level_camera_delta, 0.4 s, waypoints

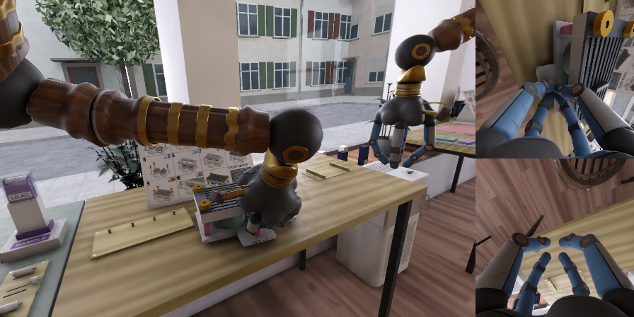R 444 231 616, 0 100 0, -77 0 64, 30, tips 0 -25 178, 25 0 179, 0 25 178, -25 0 179. L 30 312 474, -17 84 52, -85 -39 35, 2, tips 0 10 180, 13 0 180, 0 -11 180, -14 0 180. Base. Camera 378, -2 31 95, 100 6 0

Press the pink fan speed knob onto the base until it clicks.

R500500500500500500501t500500500i500500500m500500500r500500500 L498501507500500500498t500494498i491500497m500509497r508500498 B500500500
